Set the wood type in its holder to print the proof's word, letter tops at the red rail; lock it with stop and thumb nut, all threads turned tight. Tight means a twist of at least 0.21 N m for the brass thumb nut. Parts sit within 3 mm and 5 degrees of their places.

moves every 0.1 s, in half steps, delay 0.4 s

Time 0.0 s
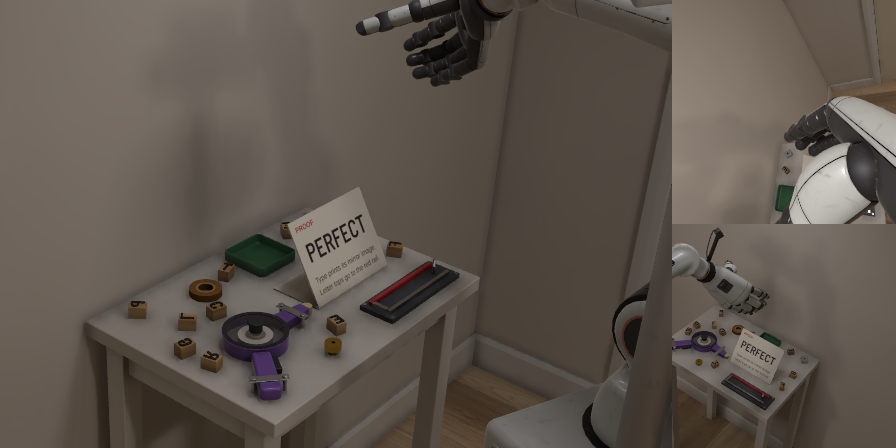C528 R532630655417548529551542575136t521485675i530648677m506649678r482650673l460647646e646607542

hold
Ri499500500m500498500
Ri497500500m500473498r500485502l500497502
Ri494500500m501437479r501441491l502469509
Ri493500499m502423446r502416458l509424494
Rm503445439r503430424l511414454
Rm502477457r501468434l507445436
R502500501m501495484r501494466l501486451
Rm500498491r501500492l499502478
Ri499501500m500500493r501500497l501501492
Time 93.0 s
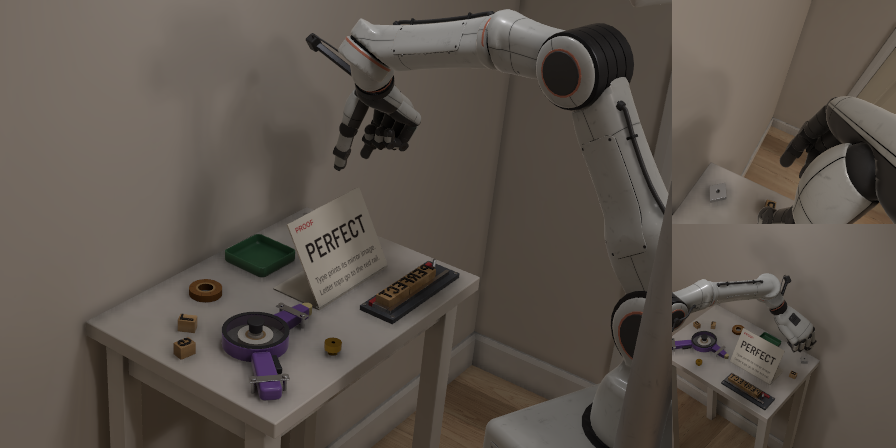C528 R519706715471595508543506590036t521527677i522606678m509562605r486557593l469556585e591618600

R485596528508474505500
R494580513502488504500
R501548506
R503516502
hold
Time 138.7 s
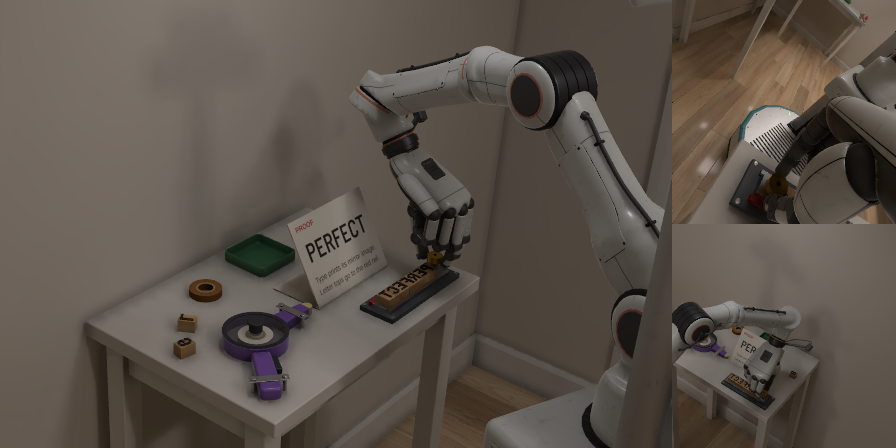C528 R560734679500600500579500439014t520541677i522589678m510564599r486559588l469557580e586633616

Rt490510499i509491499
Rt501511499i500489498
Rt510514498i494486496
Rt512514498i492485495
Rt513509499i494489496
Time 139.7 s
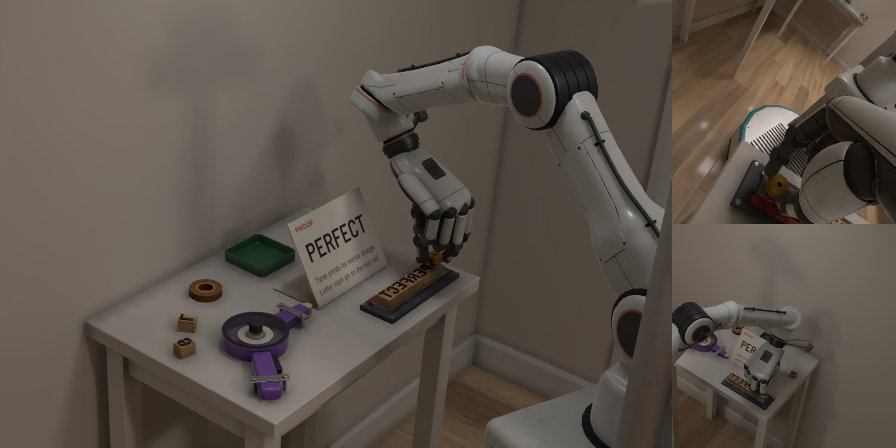C528 R560733679500600500579500439000t506550676i537579678m510564599r486559588l469557580e586633616

Rt515514496i494486495
Rt513516495i496485495
Rt511517495
Rt502498499i497501499
Rt500496499i499504499
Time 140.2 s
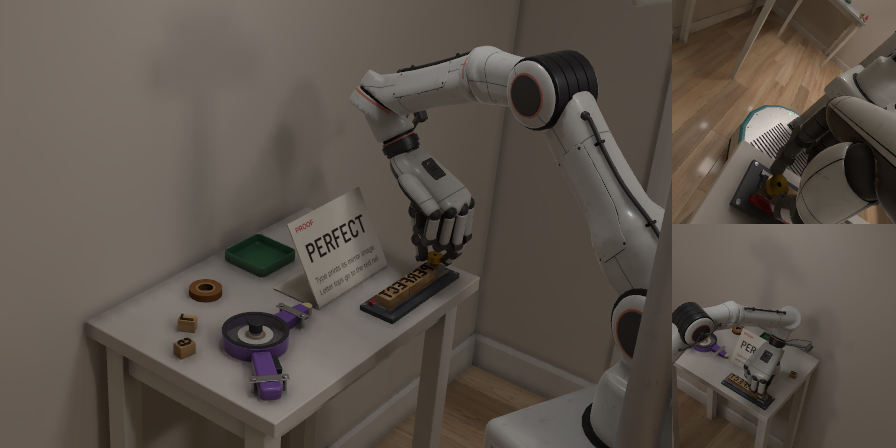C528 R560734679500600500579500439009t514545677i528585678m510564599r486559588l469557580e586633616

Rt498496500i501504500
Rt493498500i507502500
Rt486503500i513498500
Rt483508500i516493500
Rt488510500i512491500
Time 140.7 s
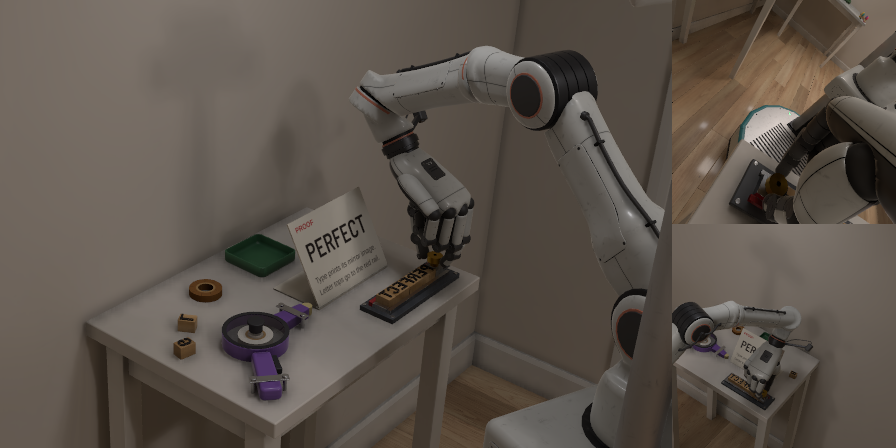C528 R560734679500600500579500439014t521541676i522589677m510564599r486559588l469557580e586633616

Rt497510499i504490499
Rt506513499i495488497
Rt512514498i492485496
Rt513509499i493489496
Rt514509499i494489496
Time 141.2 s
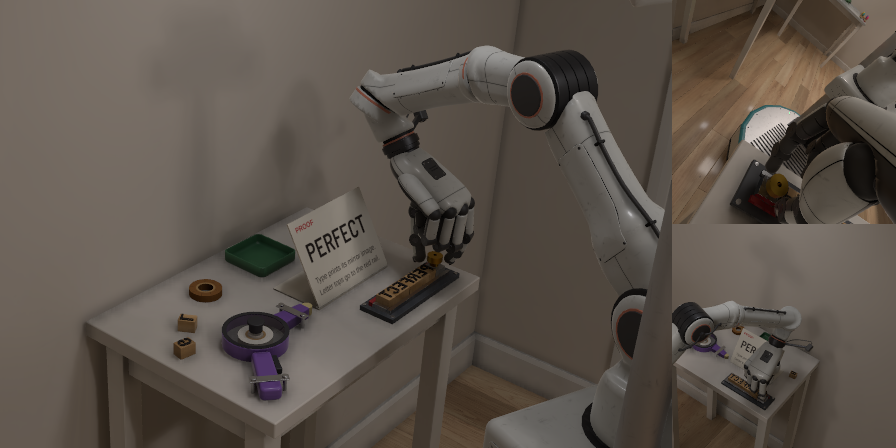C528 R560734679500600500579500439004t503548676i541582678m510564599r486559588l469557580e586633616

Rt514509498i494489495
Rt514510497i493489495
Rt514511496i492489494
Rt514513496i492488495
Rt513514495i493487494
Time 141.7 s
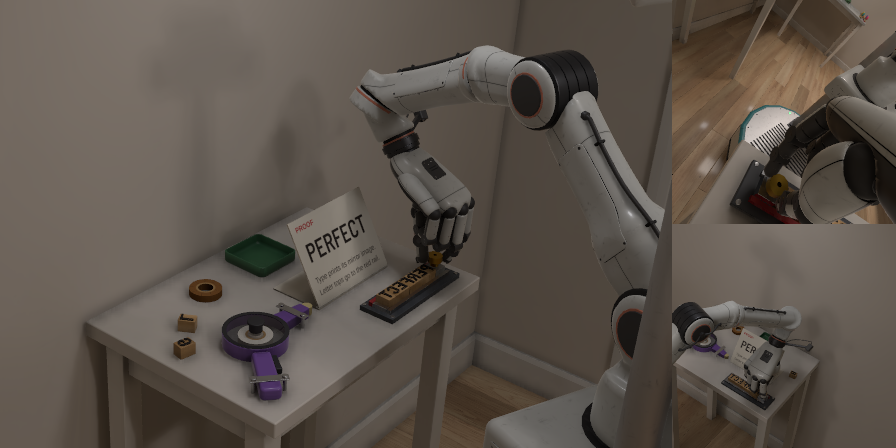C528 R560733679500600500579500439002t507549677i537580678m510564599r486559588l469557580e586633616

Rt512516495i495486495
Rt510517495i497485495
Rt503500500i498501500
Rt501497500i499504500
Rt500495499i500505499
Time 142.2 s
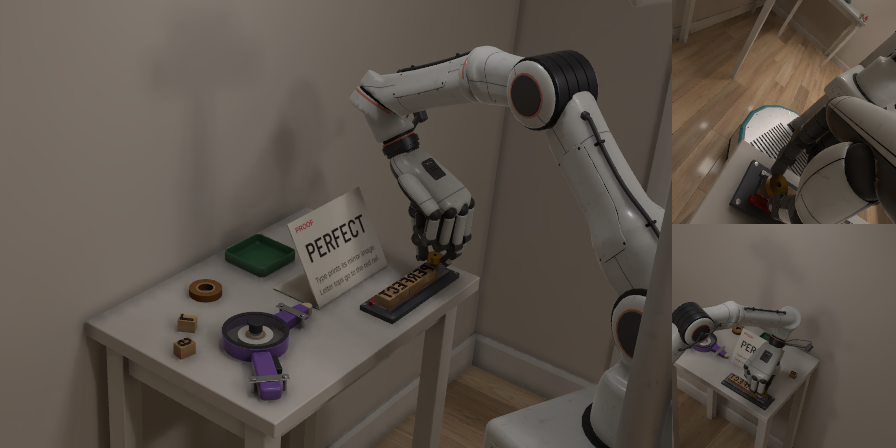C528 R560734679500600500579500439009t518544677i526585678m510564599r486559588l469557580e586633616

R503500499t496497499i504503499
Rt489501500i510499500
Rt483506500i515494500
Rt484509500i514491500
Rt492510500i507491500
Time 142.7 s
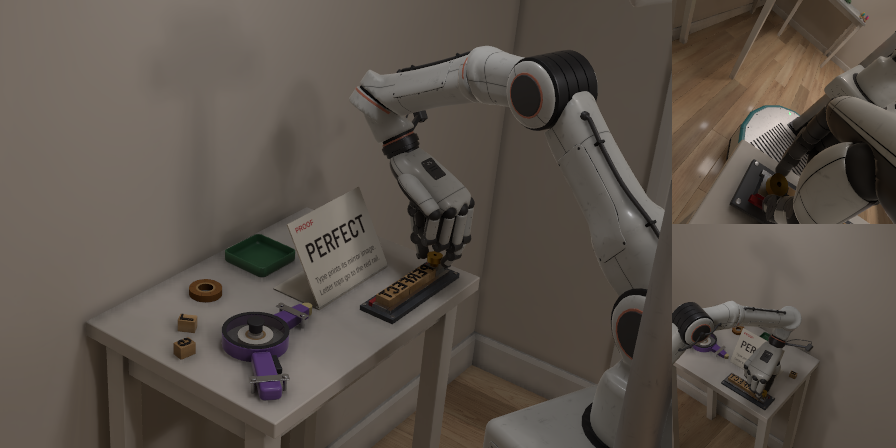C528 R560734679500600500579500439016t521540676i523590677m510564599r486559588l469557580e586633616

Rt503512499i499489498
Rt511514498i493486496
Rt512514498i492486496
Rt514508499i494490496
Ri494490496
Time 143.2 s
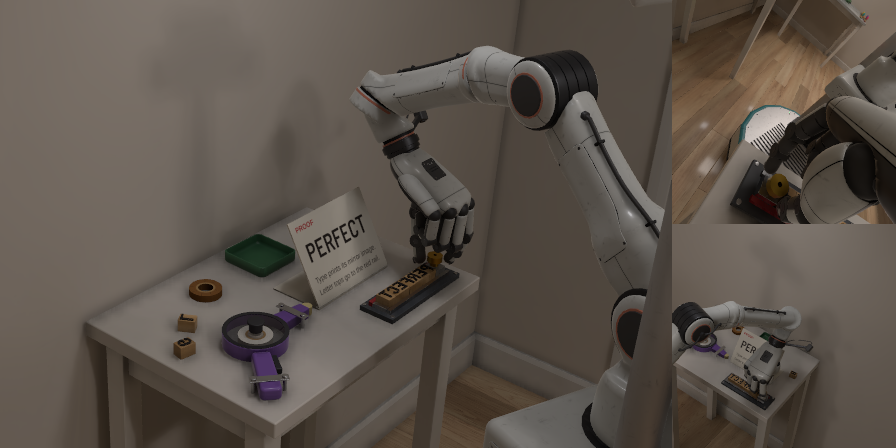C528 R560734679500600500579500439002t502549676i540581677m510564599r486559588l469557580e586633616

Rt514509498i494490495
Rt514510497i493489495
Rt515512496i493488494
Rt514513495i493487494
Rt513515495i494486494
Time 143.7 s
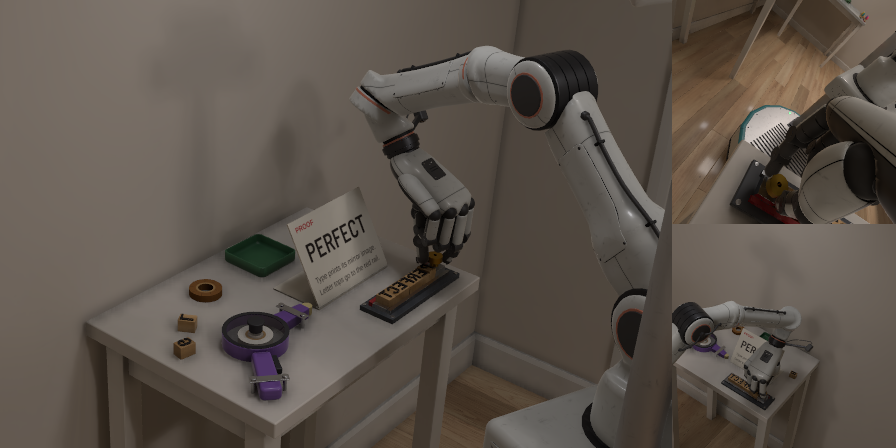C528 R560734679500600500579500439002t508549677i536581678m510564599r486559588l469557580e586633616

Rt512516495i496485495
Ri498485495
Rt503498499i499503500
Rt501496500i500505500
Rt498496500i502505500
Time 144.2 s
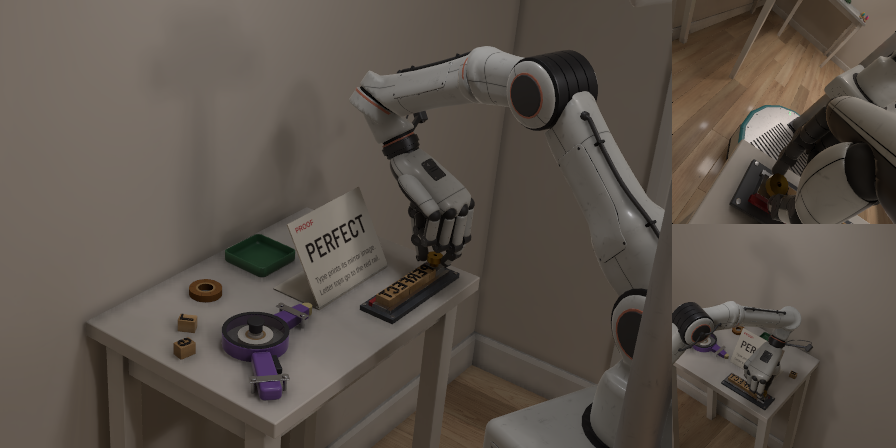C528 R560734679500600500579500439010t518544677i525586678m510564599r486559588l469557580e586633616

Rt492499500i508501500
Rt485504500i514496500
Rt484508500i516492500
Rt489510500i510491500
Rt499511499i502490498
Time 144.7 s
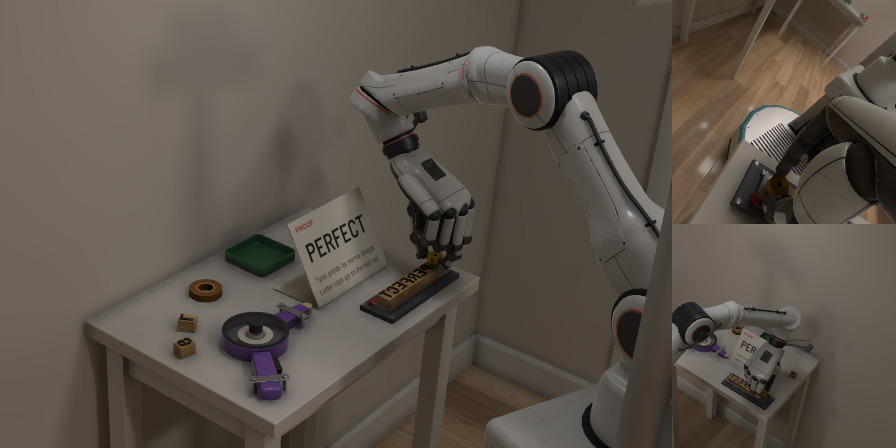C528 R560734679500600500579500439016t520539677i524591678m510564599r486559588l469557580e586633616

Rt508513498i495487496
Rt512514498i492485495
Rt513509499i493489497
Rt513508499i494490496
Rt514509498i494490495
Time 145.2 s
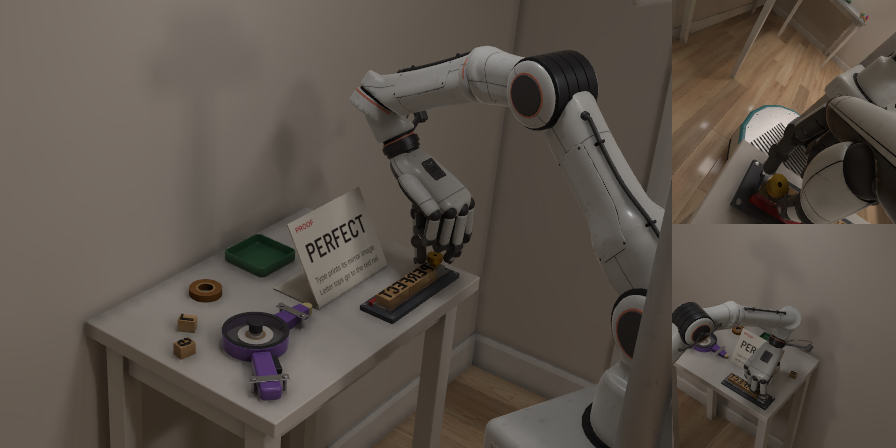C528 R560734679500600500579500439000t504551676i540579677m510564599r486559588l469557580e586633616

Rt514510497i493490495
Rt515511496i493489495
Rt515512496i493488495
Rt514514495i493487494
Rt513516495
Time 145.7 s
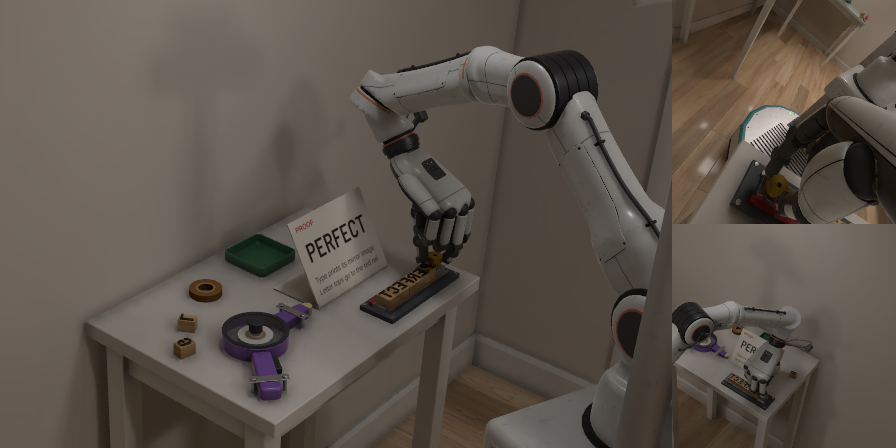C528 R560734679500600500579500439002t508548677i536581678m510564599r486559588l469557580e586633616

Rt511517495i497485495
Rt503500500i498501500
Rt501496499i499504500
Ri501504500
Rt495498500i505502500
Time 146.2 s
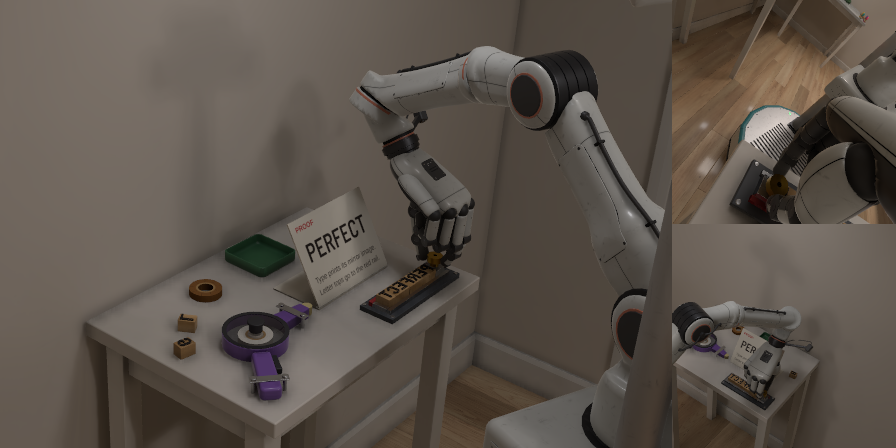C528 R560734679500600500579500439010t519543677i524586677m510564599r486559588l469557580e586633616

Rt488502500i511499500
Rt483507500i515494500
Rt485509500i513492500
Rt495510500i506491499
Rt505512499i497488497
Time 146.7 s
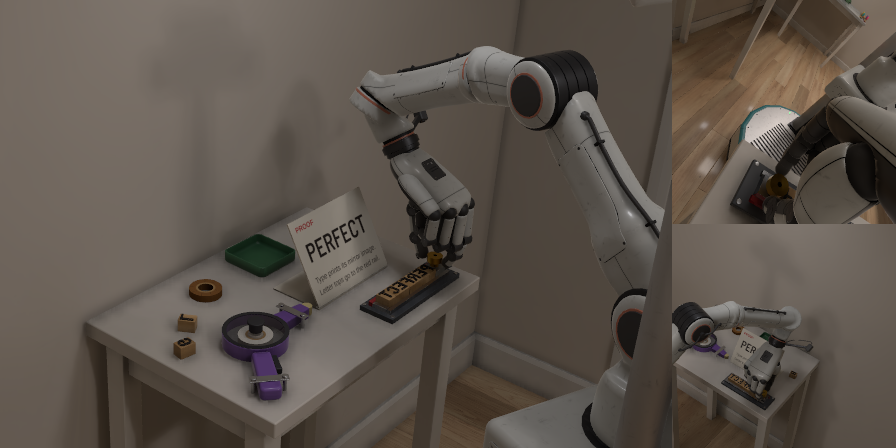C528 R560734679500600500579500439016t518539676i526590678m510564599r486559588l469557580e586633616

Rt512515498i493485495
Rt514509499i494489496
Ri494490497
Rt513509498i493490496
Rt514510498
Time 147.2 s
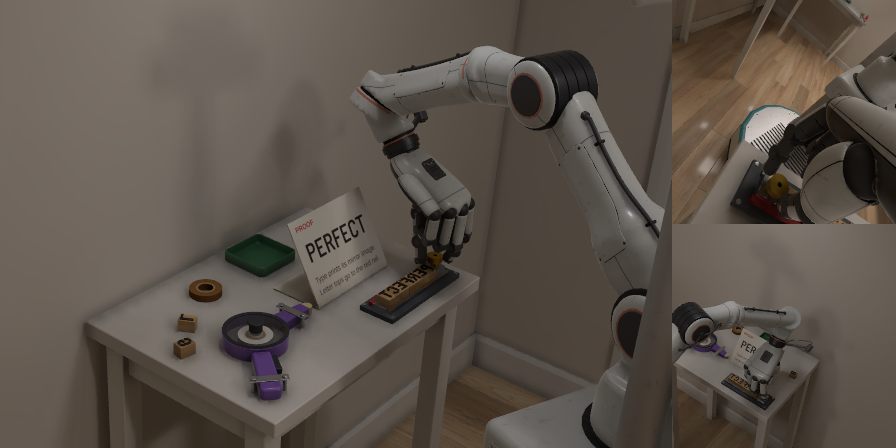C528 R560734679500600500579500439000t504551676i539579677m510564599r486559588l469557580e586633616

Rt514511497i493489495
Rt515512496i493488495
Rt515513495i493488494
Rt514515495i494486494
Rt513516495
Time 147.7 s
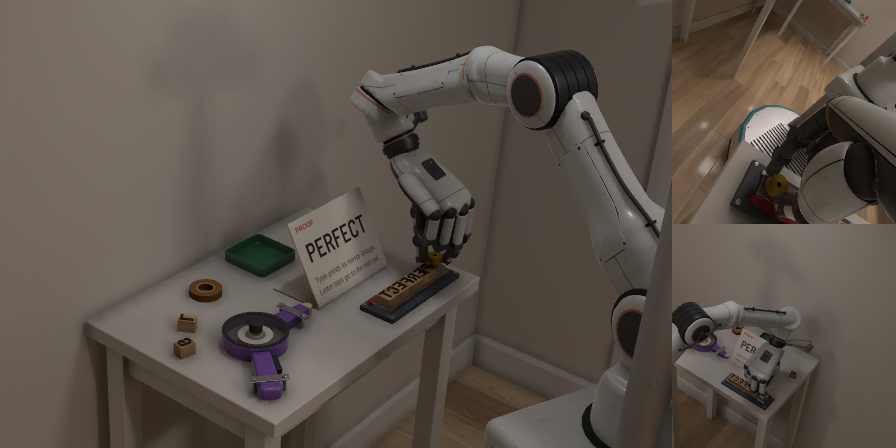C528 R560734679500600500579500439004t509548677i535582678m510564599r486559588l469557580e586633616

Rt505500500i496501500
Rt502498499i499503500
Rt500496499i499505500
Rt497497500i503503500
Rt491500500i509500500
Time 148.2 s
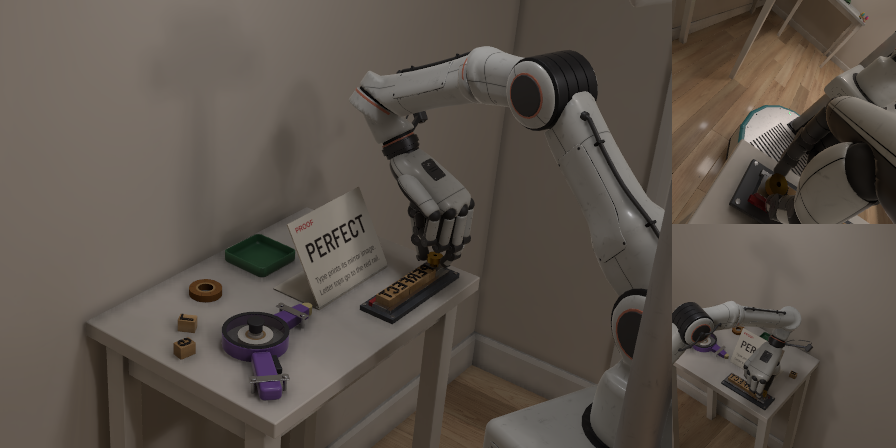C528 R560734678500600500579500439010t521543677i523586678m510564599r486559588l469557580e586633616

Rt485505500i515495500
Rt484509500i515492500
Rt490510500i509491500
Rt500511499i500490498
Rt510514498i494486496
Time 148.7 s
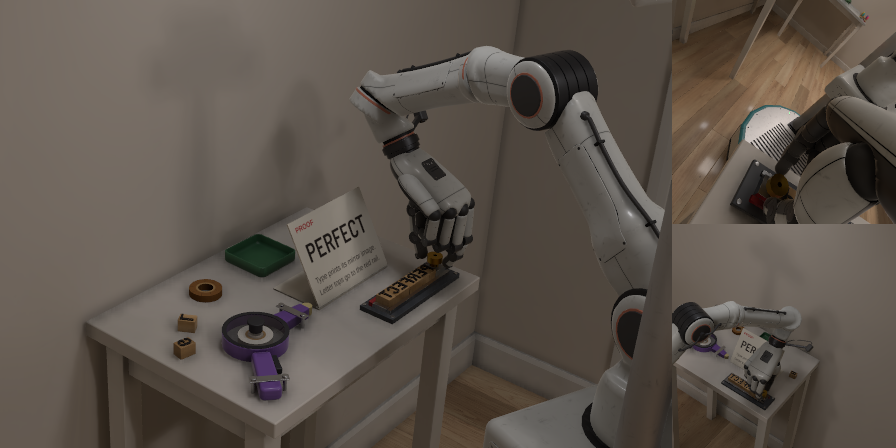C528 R560734679500600500579500439014t512541676i532589678m510564599r486559588l469557580e586633616

Rt512514498i492485495
Rt514509499i494489496
Ri494489496
Rt514509498i493490495
Rt515510497i493489495
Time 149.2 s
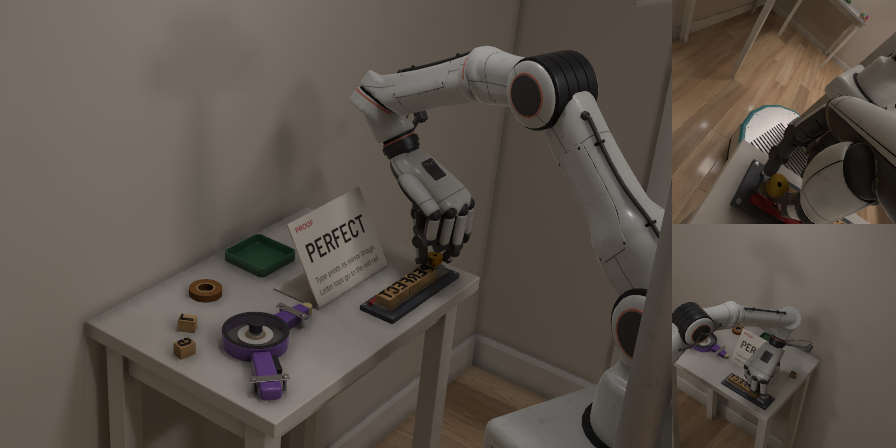C528 R560734679500600500579500439000t505551676i539579677m510564599r486559588l469557580e586633616

Rt516511496i492489494
Rt516512496i493487494
Rt514514495i493486494
Rt511516495i495485495
Rt509517495i498485495
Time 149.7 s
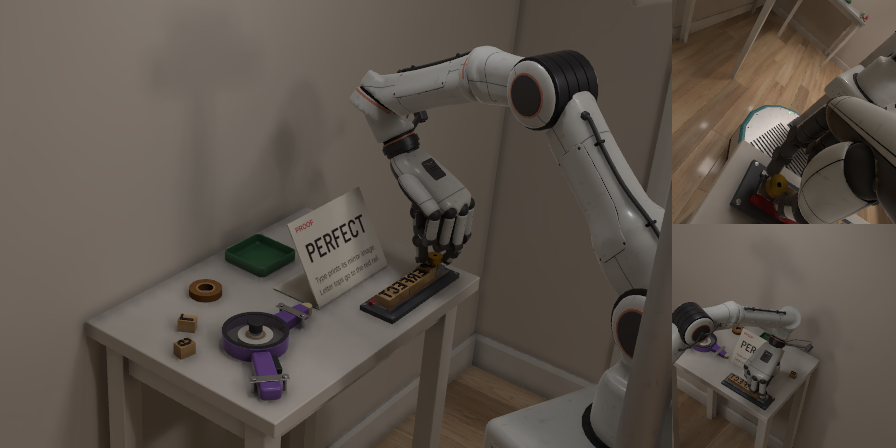C528 R560734679500600500579500439005t510547676i534583678m510564599r486559588l469557580e586633616

Rt502499500i499502500
Rt500496500i500505500
Rt498496500i501505500
Rt493498500i506502500
Rt487503500i513497500
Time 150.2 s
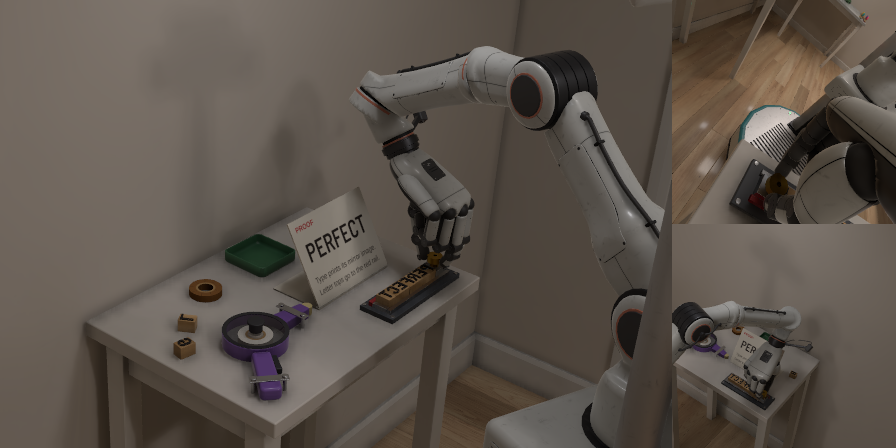C528 R560734678500600500579500439010t522543677i522586678m510564599r486559588l469557580e586633616

Rt483507500i516492500
Rt487510499i512491499
Rt496510499i503491499
Rt507513499i496488497
Rt512514498i492485496
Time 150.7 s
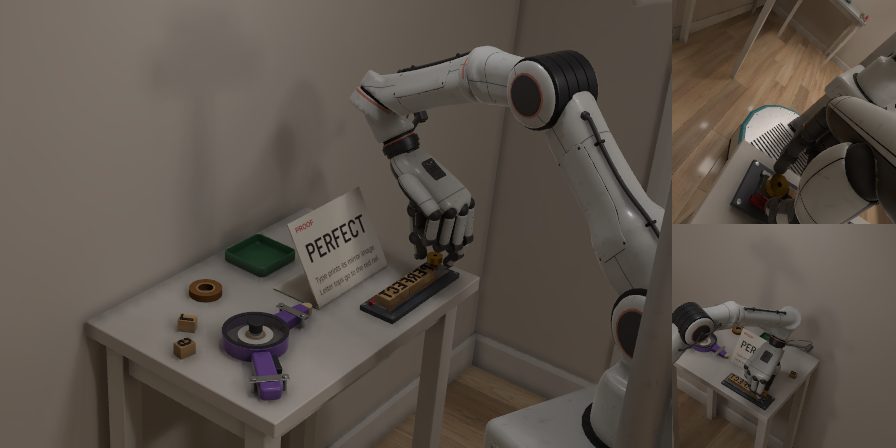C528 R560734679500600500579500439014t511541677i533589678m510564599r486559588l469557580e586633616

Rt514509499i494489496
Ri494490496
Rt514509498i494490495
Rt514510497i493489495
Rt514511497i493489495
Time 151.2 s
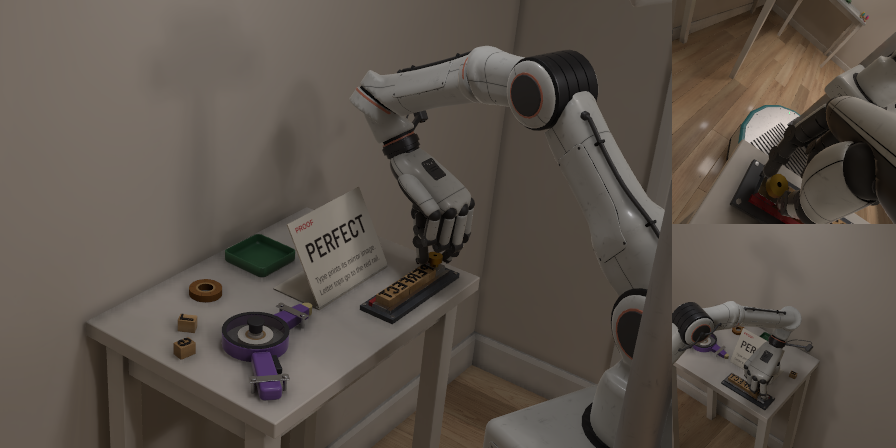C528 R560734679500600500579500439000t505552676i538579678m510564599r486559588l469557580e586633616

Rt514512496i492488495
Rt514514495i493487494
Rt513515495i494486495
Rt511517495
Rt503500500i497501500
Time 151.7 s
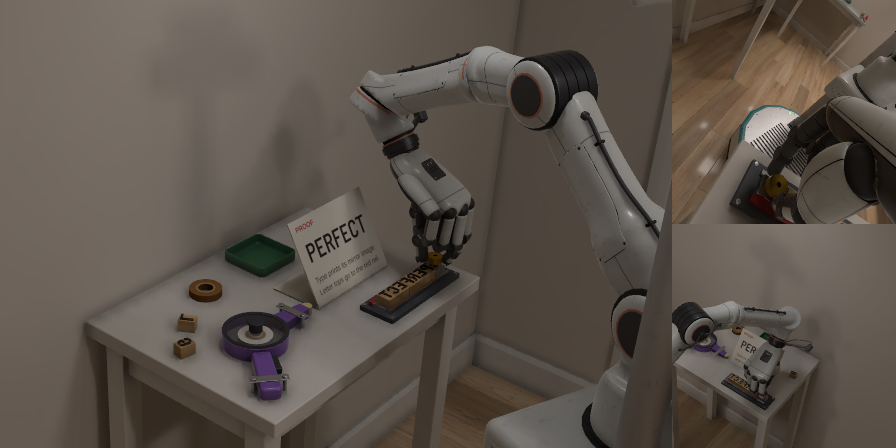C528 R560734679500600500579500439006t512546677i532583678m510564599r486559588l469557580e586633616

Rt501497500i499504500
Rt500496499i500505499
Rt497497499i504503499
Rt490501500i511500500
Rt484506500i515494500
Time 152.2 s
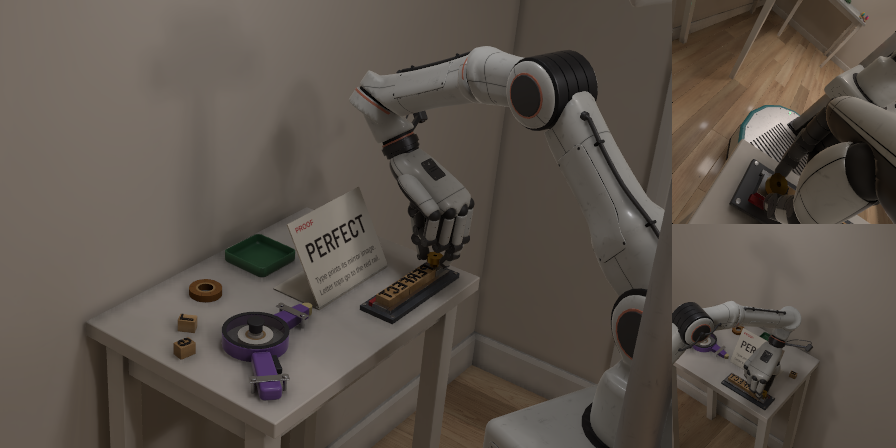C528 R560734679500600500579500439012t521542677i522587678m510564599r486559588l469557580e586633616

Rt484509500i514491500
Rt492510500i507491500
Rt503512499i499489498
Rt511514498i493486496
Rt512514498i493486495
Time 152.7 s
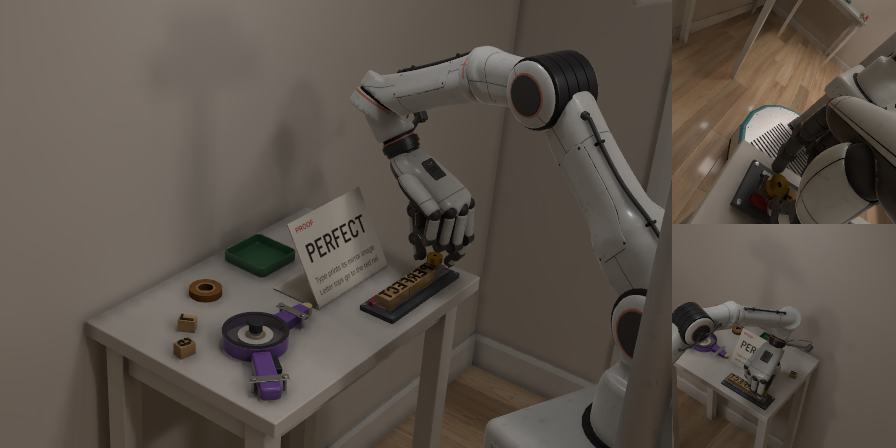C528 R560734679500600500579500439009t505544676i538585677m510564599r486559588l469557580e586633616

Rt513508499i494490496
Rt514508499i494490496
Rt514509498i493490496
Rt514510497i493489495
Rt515512496i493489495
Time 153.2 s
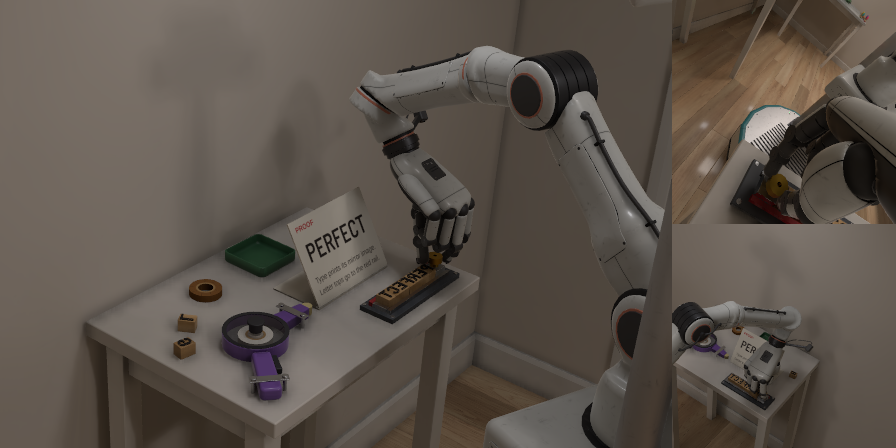C528 R560734679500600500579500439000t505552676i538579677m510564599r486559588l469557580e586633616

Rt515513495i493488494
Rt514515495i494487494
Rt512516495i495485495
Rt510517495i498485495
Rt503498500i498502500
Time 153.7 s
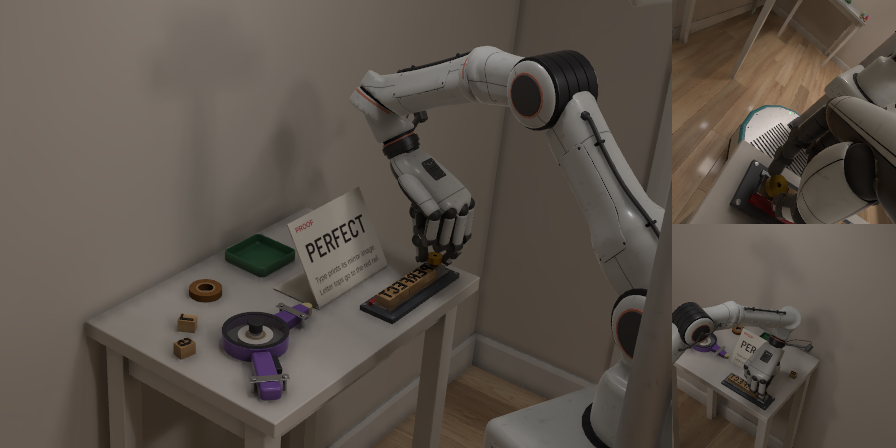C528 R560734679500600500579500439007t513546677i531584678m510564599r486559588l469557580e586633616

Rt501495500i500505500
Rt498496500i502504500
Rt492499500i508501500
R501500498t485504500i514497500
Rt484509500i516492500
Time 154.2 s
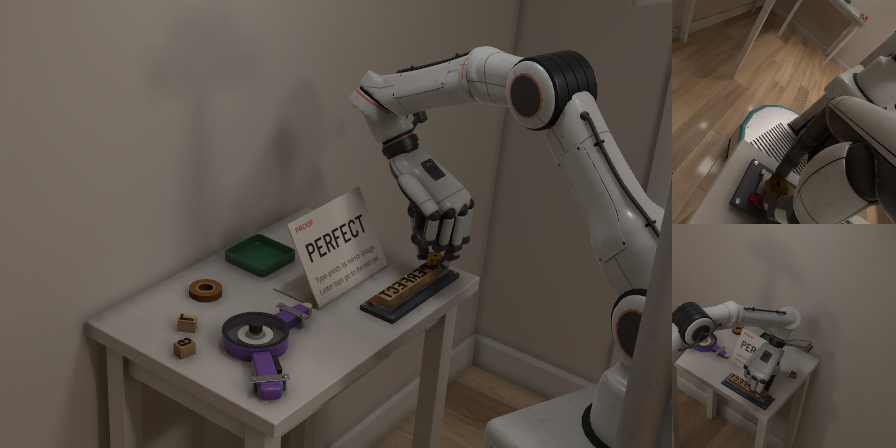C528 R560734679500600500579500439014t521541677i522588678m510564599r486559588l469557580e586633616

Rt489510499i511491499
Rt499511499i502490498
Rt508513499i494487497
R503498499t512515498i492485496
Rt513509499i493489497
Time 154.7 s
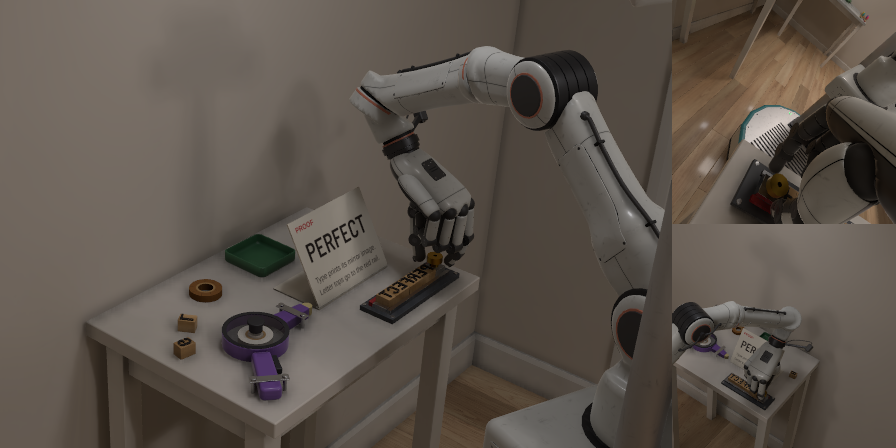C528 R560734679500600500579500439008t505545677i539585678m510564599r486559588l469557580e586633616

Rt513508499i494490496
Rt514509498i494490495
Rt514510497i493490495
Rt515511496i493489494
Rt516512496i493488495
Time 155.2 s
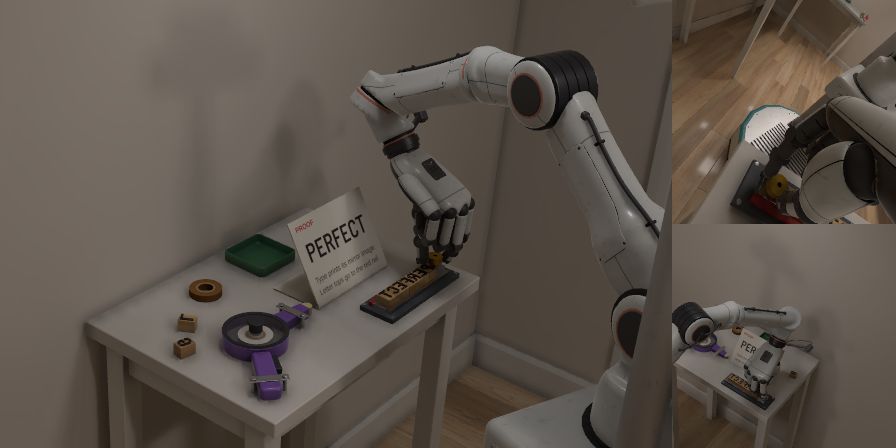C528 R560734679500600500579500439000t506551677i537579678m510564599r486559588l469557580e586633616

Rt515514495i494487494
Rt514516495i495486495
Ri497485495
Rt504499500i497501500
Rt501496500i499504500
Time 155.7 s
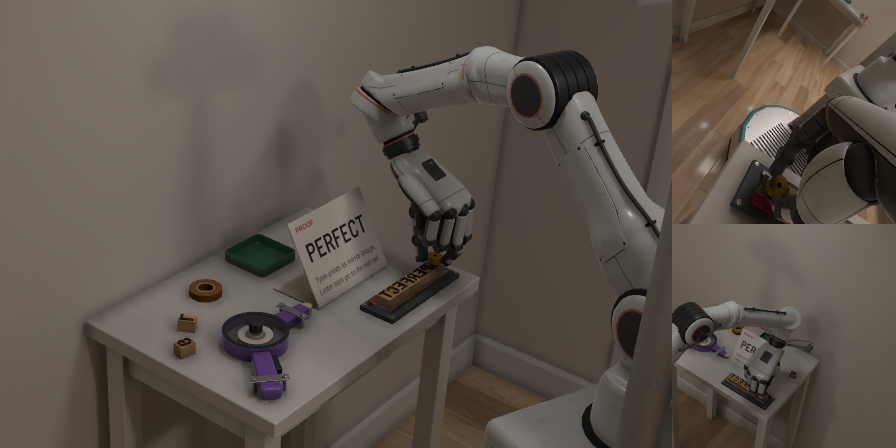C528 R560734679500600500579500439008t514544677i529584678m510564599r486559588l469557580e586633616

Ri500505499
Rt495498499i505503499
Rt488502499i512499500
Rt483507500i516493501
Rt485509500i514491500
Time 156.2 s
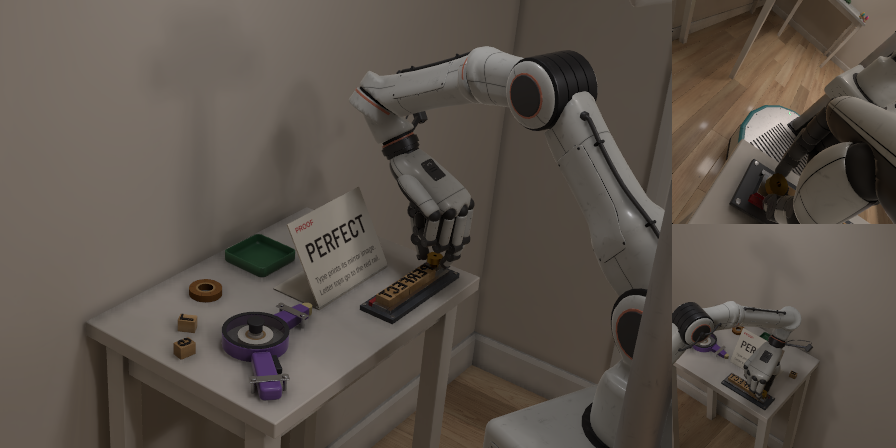C528 R560734679500600500579500439014t521541677i522589678m510564599r486559588l469557580e586633616

Rt494510500i505490499
Rt505512499i497488497
Rt512515498i492485496
Rt514510499i493489496
Ri494490496
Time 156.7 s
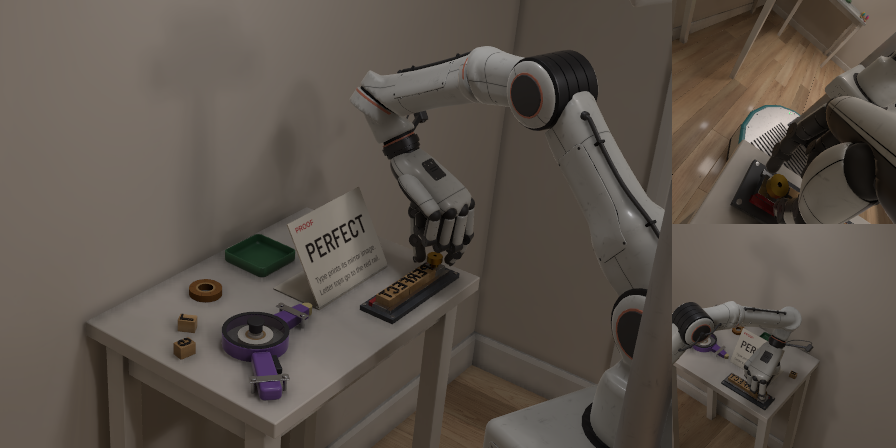C528 R560734679500600500579500439005t503547676i541583678m510564599r486559588l469557580e586633616

Rt514509499i494490496
Rt514510497i493490495
Rt515510497i492489495
Rt516512496i493488495
Rt516514495i494487494
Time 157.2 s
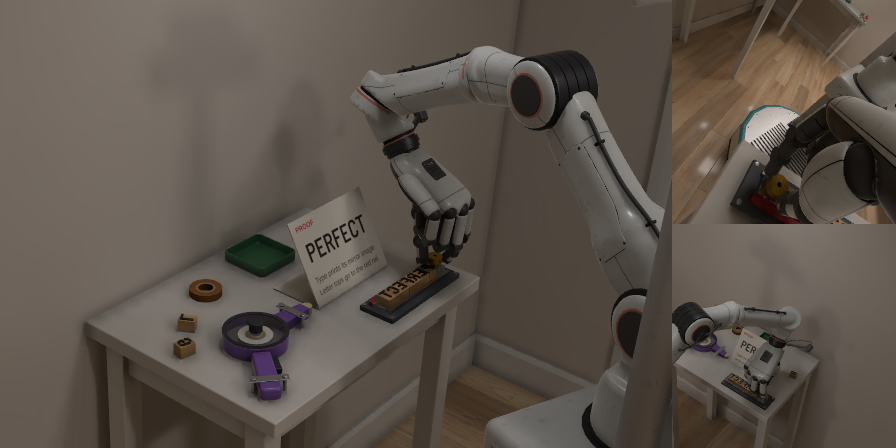C528 R560734679500600500579500439001t506550677i537580678m510564599r486559588l469557580e586633616

Rt513516495i495486495
Rt511517495i496485495
Rt503500500i496501500
Rt501497499i499503499
Rt500496499i500505499
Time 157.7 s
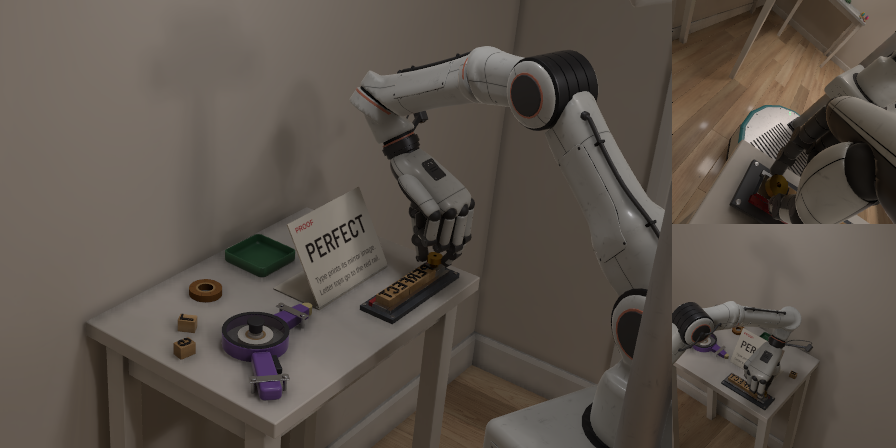C528 R560734678500600500579500439009t517544677i527585678m510564599r486559588l469557580e586633616

Rt497497499i503503499
Rt491500500i509501500
Rt485505500i515495500
Rt483509500i515492500
Rt490510500i509491500
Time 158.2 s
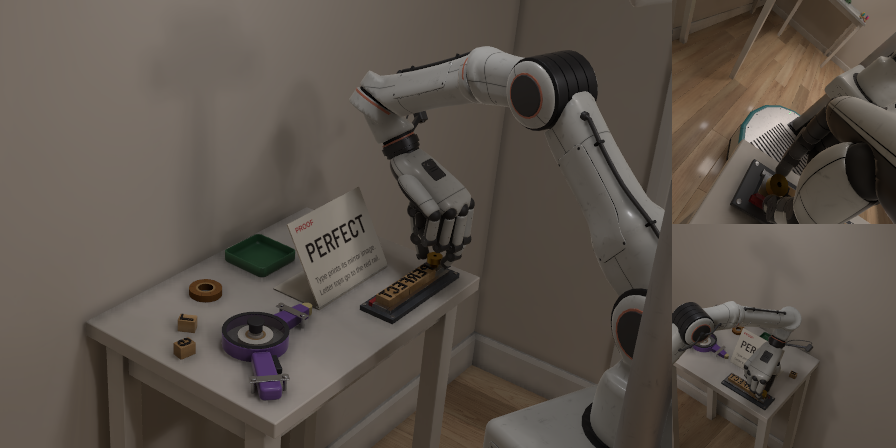C528 R560734679500600500579500439015t521540676i523590677m510564599r486559588l469557580e586633616

Rt501511500i500490499
Rt510514499i494486497
Rt512514498i492485496
Rt514509499i494489496
Ri494490496
